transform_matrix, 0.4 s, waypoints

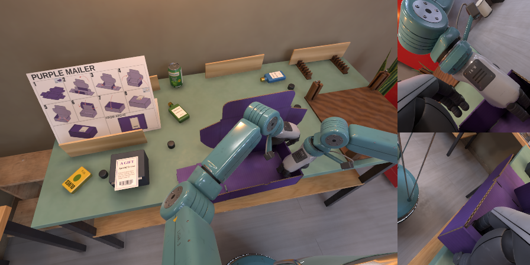R 410 -140 822, 8 -28 -96, -4 96 -29, 5, tips 16 46 122, 21 66 124, 4 66 122. L 472 -83 923, 16 -4 -99, -7 100 -5, 52, tips 15 -14 124, 21 -80 126, 4 -80 125. Base. Camera 143 228 1517, 59 -8 -81, -18 -98 -4
right matrix: -0.996 -0.037 0.079 0.410 -0.058 0.957 -0.283 -0.140 -0.065 -0.286 -0.956 0.822; gripper: 0.005; thumb: 0.016 0.046 0.122; index: 0.021 0.066 0.124; middle: 0.004 0.066 0.122
left matrix: -0.985 -0.074 0.156 0.472 -0.081 0.996 -0.035 -0.083 -0.153 -0.048 -0.987 0.923; gripper: 0.052; thumb: 0.015 -0.014 0.124; index: 0.021 -0.080 0.126; middle: 0.004 -0.080 0.125
base: 0.000 0.000 0.000

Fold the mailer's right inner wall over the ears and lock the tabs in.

right matrix: -0.997 -0.038 0.073 0.409 -0.058 0.955 -0.291 -0.141 -0.059 -0.294 -0.954 0.817; gripper: 0.000; thumb: 0.019 0.073 0.107; index: 0.020 0.053 0.120; middle: 0.005 0.060 0.121
left matrix: -0.989 -0.033 0.144 0.480 -0.040 0.998 -0.045 -0.099 -0.142 -0.050 -0.989 0.915; thumb: 0.015 -0.013 0.124; middle: 0.004 -0.081 0.126
